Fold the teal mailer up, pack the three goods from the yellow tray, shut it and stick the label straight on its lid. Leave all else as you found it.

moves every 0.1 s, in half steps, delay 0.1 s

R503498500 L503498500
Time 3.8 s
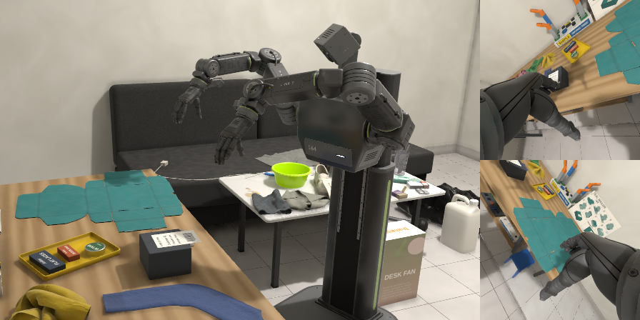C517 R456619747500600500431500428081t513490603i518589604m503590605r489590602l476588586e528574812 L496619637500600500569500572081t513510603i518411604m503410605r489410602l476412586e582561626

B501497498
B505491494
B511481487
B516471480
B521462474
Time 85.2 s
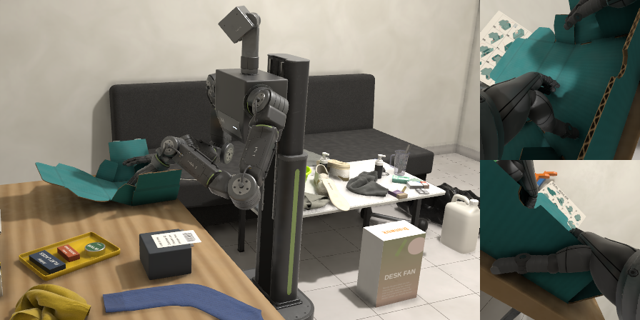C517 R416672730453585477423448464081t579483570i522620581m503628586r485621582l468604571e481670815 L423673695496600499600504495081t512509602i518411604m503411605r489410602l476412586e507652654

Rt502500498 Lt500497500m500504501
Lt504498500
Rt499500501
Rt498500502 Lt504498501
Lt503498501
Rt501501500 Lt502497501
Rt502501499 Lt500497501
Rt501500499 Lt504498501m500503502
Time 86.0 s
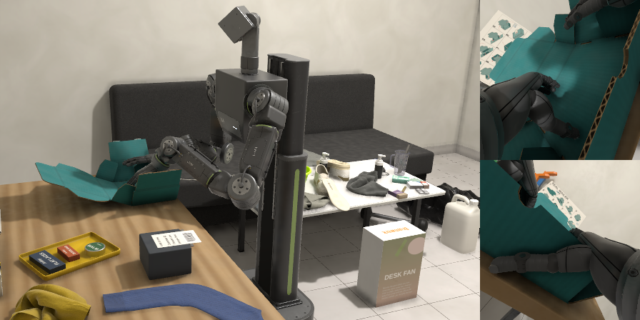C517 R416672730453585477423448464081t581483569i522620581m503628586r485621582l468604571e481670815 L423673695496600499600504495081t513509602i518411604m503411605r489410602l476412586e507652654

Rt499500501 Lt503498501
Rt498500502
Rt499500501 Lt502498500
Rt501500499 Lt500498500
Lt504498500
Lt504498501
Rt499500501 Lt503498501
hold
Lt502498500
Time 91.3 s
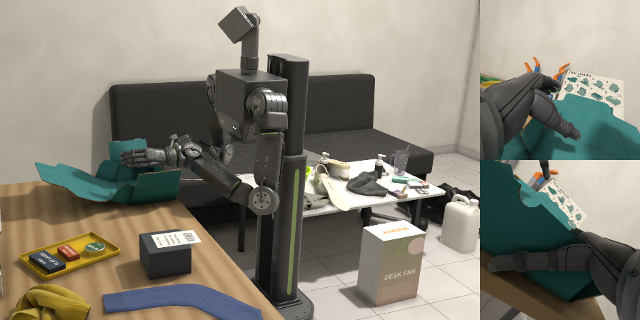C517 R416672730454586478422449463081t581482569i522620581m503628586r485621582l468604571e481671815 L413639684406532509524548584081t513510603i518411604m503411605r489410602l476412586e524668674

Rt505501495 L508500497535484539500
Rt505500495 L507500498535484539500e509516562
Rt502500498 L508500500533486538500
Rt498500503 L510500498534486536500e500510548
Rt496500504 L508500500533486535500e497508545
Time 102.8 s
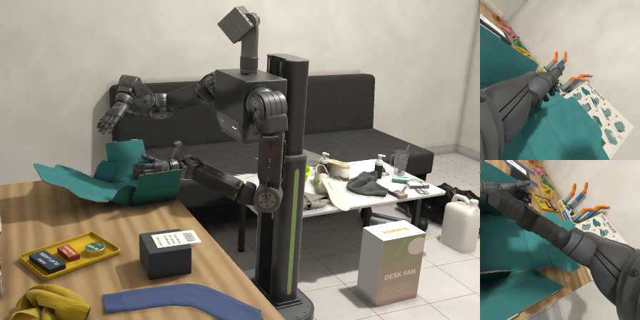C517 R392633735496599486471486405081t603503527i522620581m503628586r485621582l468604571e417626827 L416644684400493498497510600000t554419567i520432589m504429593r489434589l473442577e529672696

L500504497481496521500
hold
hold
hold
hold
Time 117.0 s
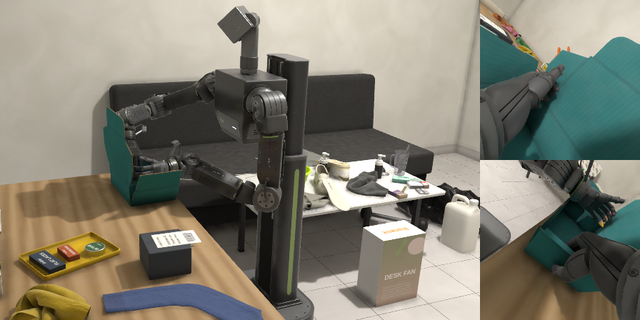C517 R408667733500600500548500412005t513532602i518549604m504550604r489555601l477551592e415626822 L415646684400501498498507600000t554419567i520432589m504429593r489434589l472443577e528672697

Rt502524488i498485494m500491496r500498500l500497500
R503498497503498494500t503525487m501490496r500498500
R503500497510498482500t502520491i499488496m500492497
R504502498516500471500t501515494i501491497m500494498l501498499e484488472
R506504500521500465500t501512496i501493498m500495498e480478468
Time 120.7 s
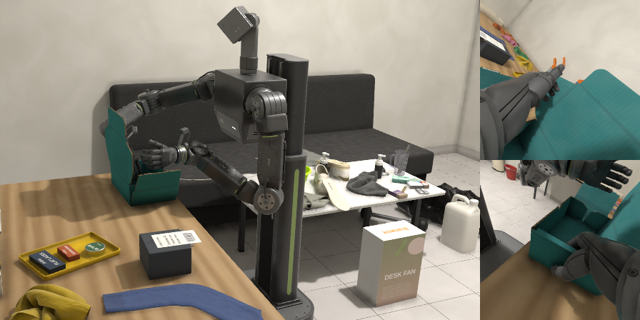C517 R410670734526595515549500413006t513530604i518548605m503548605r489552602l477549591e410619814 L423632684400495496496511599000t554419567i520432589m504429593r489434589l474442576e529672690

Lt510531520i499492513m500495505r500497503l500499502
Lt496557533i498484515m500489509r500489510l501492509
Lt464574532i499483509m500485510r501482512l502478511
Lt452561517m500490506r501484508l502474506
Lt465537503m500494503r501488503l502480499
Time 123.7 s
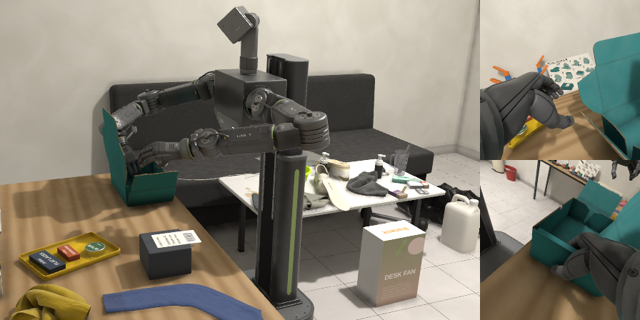C517 R410670733527595516549500413006t513531604i518549606m503549606r489552602l477549591e410619814 L440629646444575536583548529045t513490604i518432605m503431606r490431602l477430592e555589631

Rt498506497i500495498m501497499 L560512481466540496500e472342526
L549522488469540502500e461388519
L535538491474542508500
L527550494477542517500
L518560498480542522500
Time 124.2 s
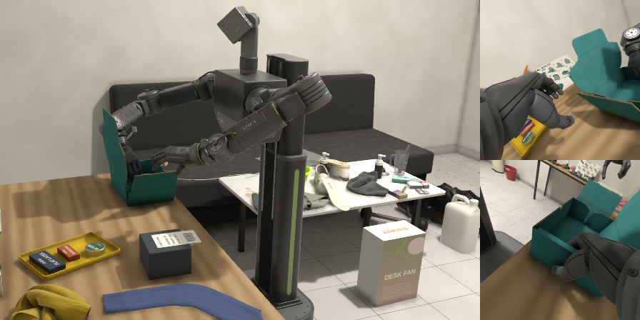C517 R410670733527595515549500413006t512531604i518549605m504549606r489552602l477549591e410620814 L449634643452581533585553495045t513490604i518432605m503431606r490431602l477430592e550570633

L514566499483542525500
L510568501484542526500
L510568501483542525500
L511570502483540525500e478580480
L512574508484536523500e462560482
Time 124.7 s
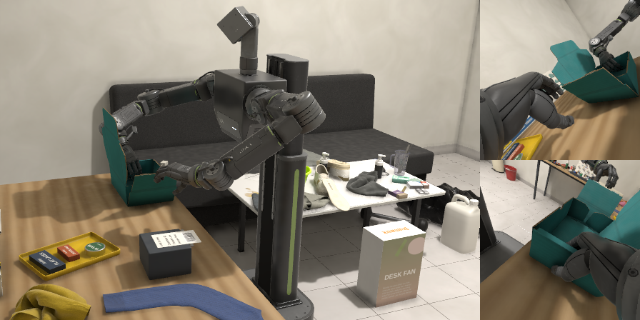C517 R410670733527595515549500413006t512530604i518549605m504549605r489552602l477549591e410620814 L450646643448577538571563468045t513490604i518432605m503431606r490431602l477430592e547582629

L508580526490526518500
L504582549493516510500e434520486
L496560570e441502490
L496530580499504501500e459492495
L491498581
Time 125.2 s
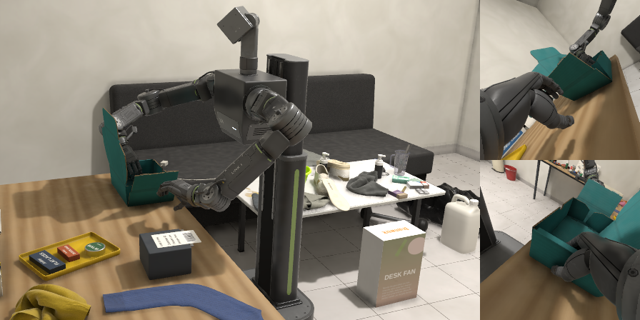C517 R410670733527595515549500413006t512530604i518549605m504548605r489552602l477549591e410620814 L451660652447574541558567455045t513490604i518432605m503431606r490431602l477430592e536590626

L489478581499504499500
L481466577497506497500
L474458574497510494500
L465458571495514493500
L461462570495520493500
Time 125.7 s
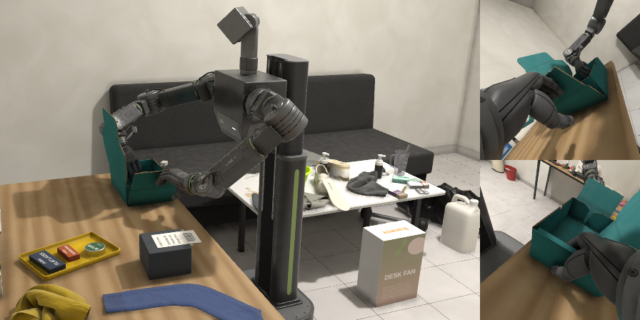C517 R410670733527595515549500413006t512530604i518549605m504548605r489552602l477549591e410620814 L447655666451576542558565451045t513490604i518432605m503431606r490431602l477430592e533586626

L457472572493524493500
L457484572490528491500
L457500569485532487500
L459514563481536485500
L463526553474534482500
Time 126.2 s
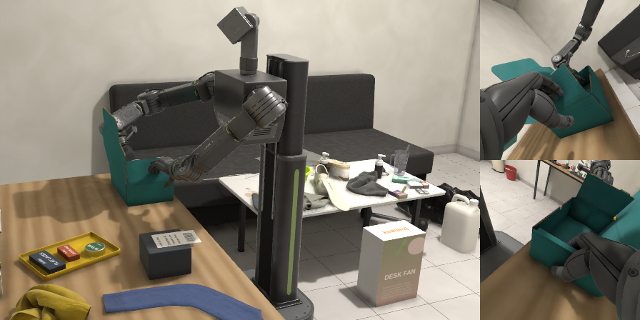C517 R410670733527595516549500413006t512530604i518549605m504548605r489552602l477549591e410620814 L440652678463581545552558438044t513490604i518434605m503431606r490431602l477430592e519579627

Rt500507498i500497499 L467534546468530479500i500496500
L475538537462524476500e398456548
L480540528458518475500i500496500e413462548
L487542520456512474500i500499500e425466548
L491542516453508474500i500501500e437482540
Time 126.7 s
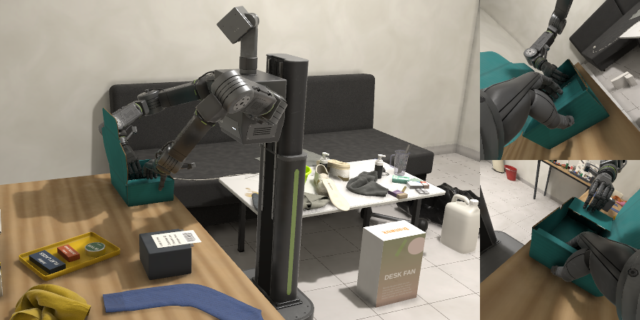C517 R410670734527595516549500413006t513530604i518549605m504548605r489552602l477549591e410619814 L435659685483594530546534418046t513490604i518431605m503431605r490431602l477430592e497570635

L494542513455504475500m500501500e455498526
L495542512456502477500e468516512
L493534507467500483500e478524504
L494520503478498491500m501502499e486518501
Lt500499500
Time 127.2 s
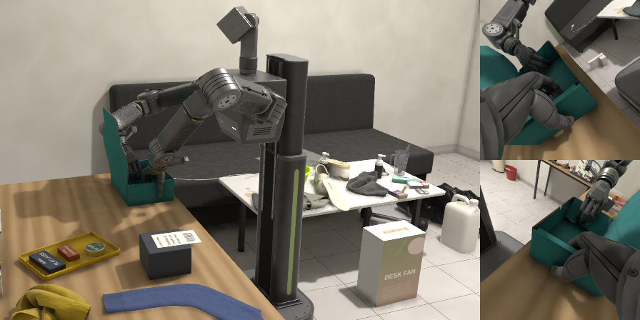C517 R410670734527595516549500413006t513530604i518549605m504548605r489552602l477549591e410619814 L434667687500600503546503411047t513490604i518431605m503431605r490431602l477430592e488570640

Li500501501m500502500
hold
hold
hold
L501500496t500491499i500504499m500502500r500505500l500506500
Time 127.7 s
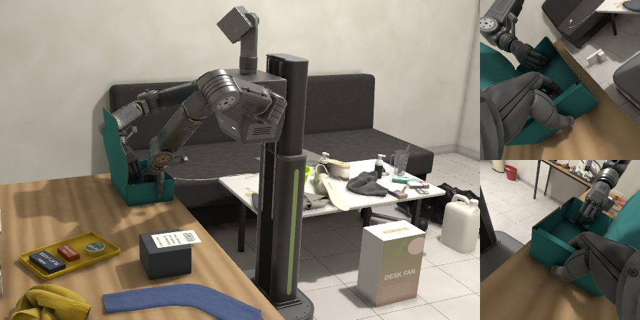C517 R410670734527595516549500413006t513530604i518549605m504548605r489552602l477549591e410619814 L434668687500600500547500412046t513490604i518432606m504432605r490431602l477430592e487571640

L502500491500502500500
L502500486t500491500i500504500m500503500r500505500
Rm500497498 L503498484t500491500i500505500m500504500r500501500l500503500
L505496483500502500500t500491499i500507499m500505499r500502500
L505496483t499491499i500508499m500507499r500503499l500503500
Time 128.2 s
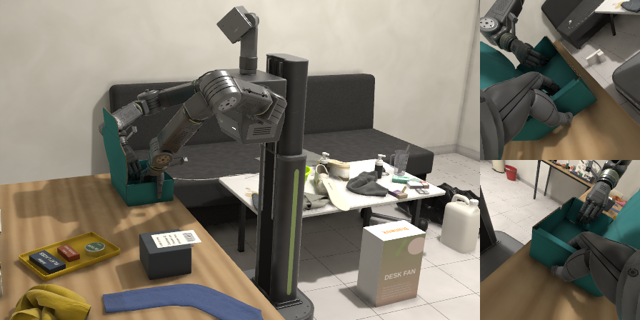C517 R410670734527595516549500413006t513530604i518549605m504548605r489552602l477549591e410619814 L434668685500600501546500411035t514482604i518435606m504434605r490435602l477436592e489571639

L505496483499504501500t499491499i500509499m500507499r500502500l500504500
L503494484t500492499i500509499m500507499r500502500l500504500
L502494489t500492498i499510498m500507499l500504500
Lt501492497i499512497m500509498r500502500l500504500
Lt501491497m500509498r500502500
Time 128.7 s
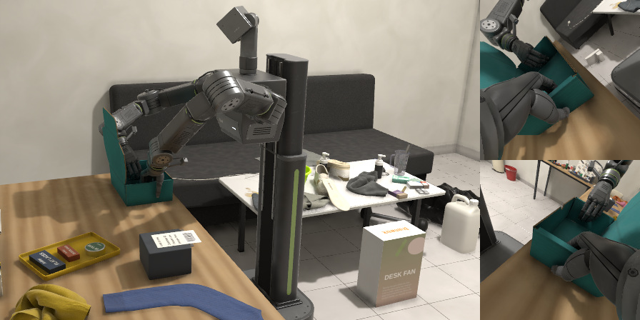C517 R410670733527595515549500413006t513531604i518550605m504549605r489552602l477549591e410619814 L435667682500600500544500410021t513473603i517440605m504439605r490438602l477442592e491572638

L503496497t501490497i500513497m500510497
Lt501489497i500513497r500502500
Lt501488496i500514497m500510497r500503499l500502500
Lt501487496i500514496
L504496498t501486495i499515496m501511497
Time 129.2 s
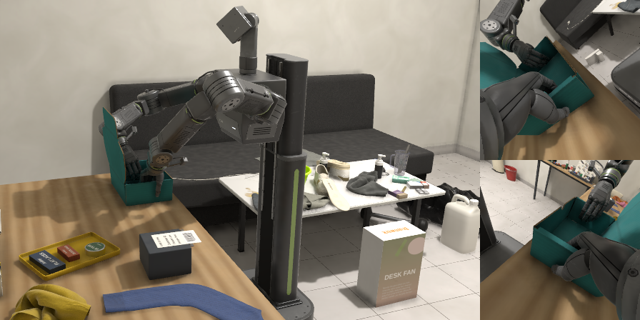C517 R410670733527595515549500413006t513532603i518550605m504550605r489552602l477549591e410619814 L434667682500600500544500410019t513473603i518441605m503441605r490440602l476444592e491571638

Lt502485494m501511496l501502499
Lt502484494i499516495
Lt502483493r500502500
Lt502482493i500517495m500511496
Lt502481493r500503500l500501500
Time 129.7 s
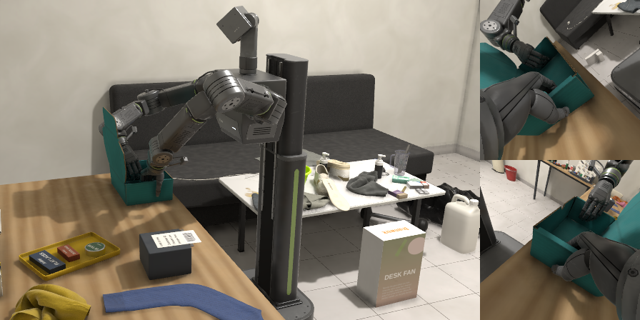C517 R410670733527595515549500413006t513532603i518550605m504550605r489552602l477549591e410619814 L435666682500600500544500410018t513472603i517442605m504441605r490441602l477444591e491571638

Lt502480492i500518494m500512496
Lt502479491r500503499
Lt503478490m500512495r500504499l500502500
Lt503475489i499520493m500514495
hold
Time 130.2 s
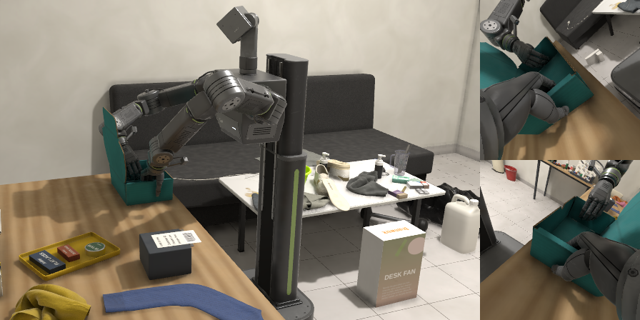C517 R410670733527595515549500413006t513532603i518550605m504550605r489552602l477549591e410619814 L435666681500600500544500410011t513470602i518446604m503446604r490444601l477445591e491571638

Lt503476488r500503500l500501500
Lt503476488i499514494m501509497l500501500
Lt503475487i499515494r500503500l500501500
Lt503474486i499516493m501510496r500503499l500501500
Lt503473485i499518493m500511496r500503499l500501500
Lt504471483i499519492m500512495r500503499l500501500
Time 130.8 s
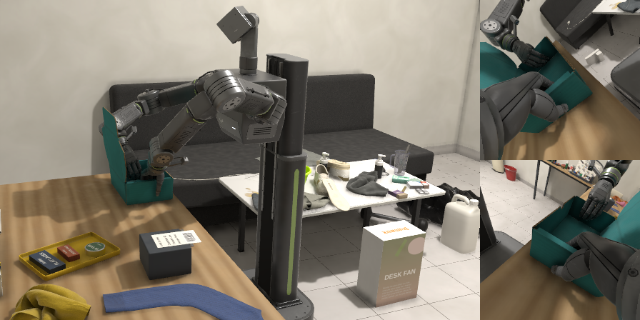C517 R410670734527595515549500413006t513531604i518549605m504549605r489552602l477549591e410619814 L435666681500600500544500410004t513467602i518451604m503450604r490449601l477447591e491571638

Lt504470482i499519491l500501500
Lt504467480i499520490m501513494l500501500
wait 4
R503504503e500506497 L499498501e499504501
Re499510499 Le501504501
Re497516500 Le506508503
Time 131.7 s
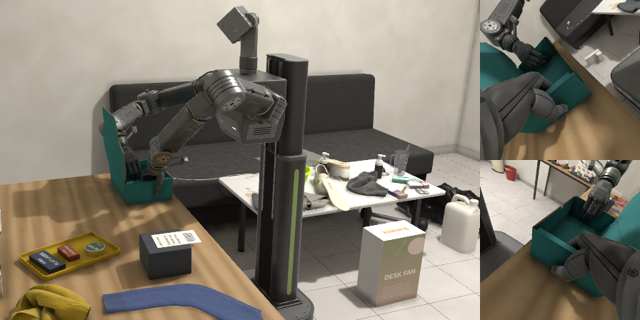C517 R410670734527595515549500413006t513531604i518549605m504549605r489552602l477549591e410619814 L435666681500600500544500410003t512467603i516451604m502451604r490449601l477448591e491571638

Re497520500 Le509510505
Re496526502 Le512512505
Re496528502 Le513514506
Re496532502 Le516516506
Re496532502 Lm502514493r500503499l500501500e517518508
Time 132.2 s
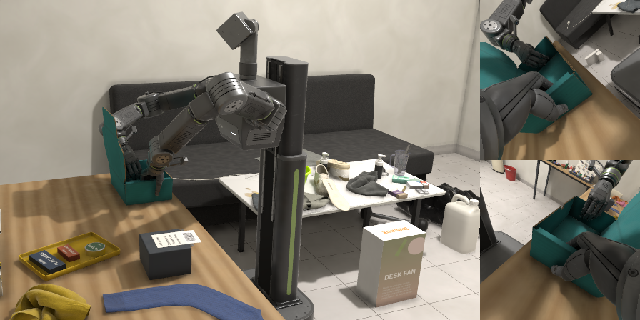C517 R410670734527595515549500413006t513531604i518549605m504549605r489552602l477549591e409624815 L435666681500600500544500410003t512467603i516451604m502451604r490449601l477448591e494573639

Re494534500 Le520520507
Re494536500 Le520522507
Re494536500 Le520524507
Re496536499 Le520524507
Re496534499 Le519524509
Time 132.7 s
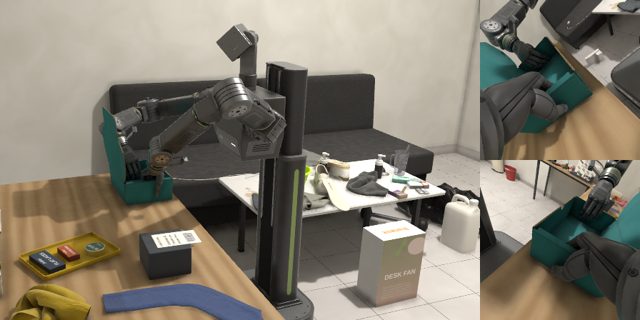C517 R410670734527595515549500413006t513531604i518549605m504548605r489552602l477549591e408629816 L435666681500600500544500410003t512467603i516452604m504451604r489450601l477449591e497577640

Re496532499 Le519524509
Re496528499 Lm500513493l500502500e515522508
R503506503e497522497 Le512518505
Re499516499 L501500501
hold
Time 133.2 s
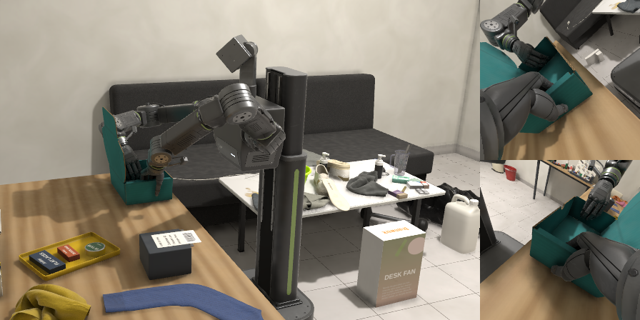C517 R410670734527595515549500413006t513531604i518549605m504548605r489552602l477549591e407635816 L435666682500600500544500410003t512467603i516452604m506451604r489450601l477450592e502581641

hold
hold
hold
L501500501506500487500t504469482i500517492m498511494l500502499e488514495
L503500503513498474500t503476488i501513495m498509495r501502500e478528491
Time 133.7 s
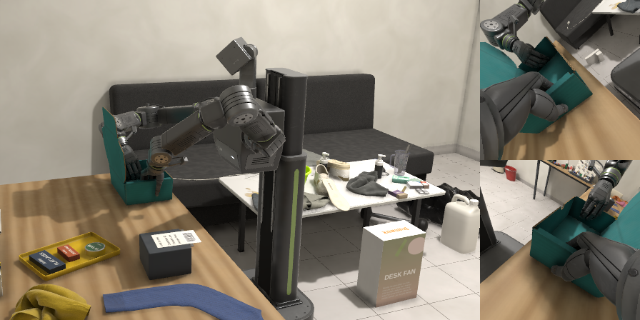C517 R410670734527595515549500413006t513530604i518549605m504548605r489552602l477549591e407635816 L435666682500600500544500410003t512467603i517452604m506451604r489450601l477450592e502582641

R503506503 L504502504518498465500t501483493i498508498m498507497r500501500l500501500e471542487
L507506504519500461500t500486495i495505499m499505498e470546486
L507510504519500464500t501489496i498505498m499505498e468544490
Rt501507498 L507514504515500468500t501491497r501500500e467538495
L506518503512500478500t501493498i500505498m500505498r500499500e474528498
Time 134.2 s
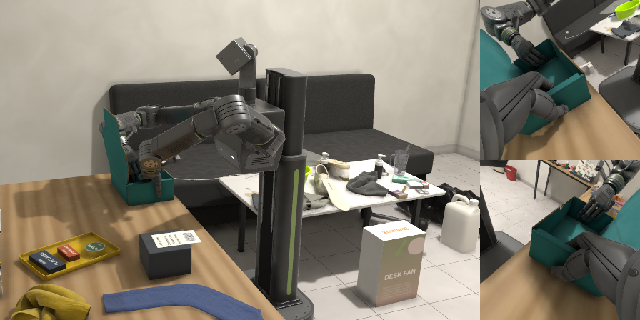C517 R410670734527595516549500413006t513530604i518548605m504548605r489552602l477549591e407635816 L436667683524596512544500410005t512469603i518451605m503451604r489450601l477450592e496590639

L504520501i500503499m500504498e482520500
R503510503 L504524501503500494500t501493498r500499501e487516499
R501516501e500500500 L503524500t502493498i500502499m500503499r500499501
R501520501e500496503 L503526500t501494498
R501524501e500494503 L504528498
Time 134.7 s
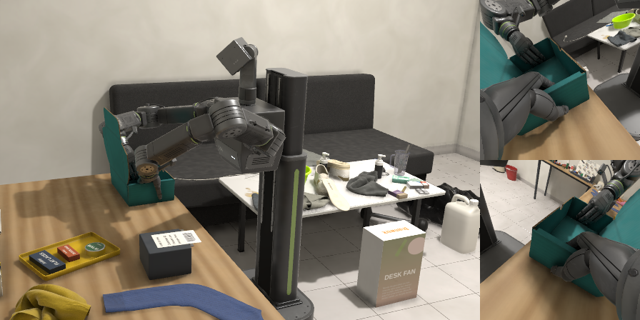C517 R410670734527595515549500413006t513530604i518548605m504548604r489552602l477549591e407635815 L437669683528595514544500410006t513470604i518451605m503452604r490448602l477451592e494592639

R500526503e500496503 L504532498t501492497i499503499m500500501
R500528503e500498503 L504534498t501492498
R500526503503502494500e502504504
Re502504504
hold
